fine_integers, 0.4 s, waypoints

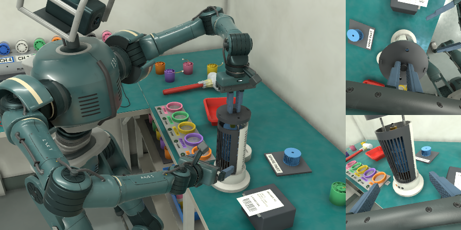R 437 114 150, 1 93 -35, 100 -1 1, 110. L 439 238 282, 0 1 -100, -65 -76 0, 15. Base. Camera 851 -704 871, -48 71 -52, 83 55 -2
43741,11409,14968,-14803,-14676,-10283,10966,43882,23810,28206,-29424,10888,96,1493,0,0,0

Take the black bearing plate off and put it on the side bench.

43711,11477,14941,-14816,-14702,-10147,10966,40312,27882,30553,-29393,11008,122,962,-4,-7,-1
